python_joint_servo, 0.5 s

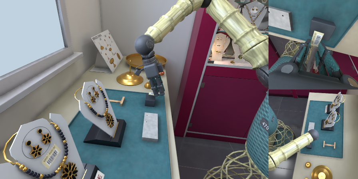R joints 138 39 37 116 -41 -75 48, 571 -200 92, -39 7 -92, -7 -100 -4, 25. Torso joints 495. Base. Camera 624 441 457, 9 -86 -50, -99 -13 4
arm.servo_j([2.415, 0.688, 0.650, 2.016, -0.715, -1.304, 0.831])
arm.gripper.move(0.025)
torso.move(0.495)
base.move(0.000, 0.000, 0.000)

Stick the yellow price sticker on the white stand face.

arm.servo_j([2.462, 0.747, 0.690, 2.054, -0.681, -1.038, 1.033])
arm.gripper.move(0.023)
torso.move(0.494)
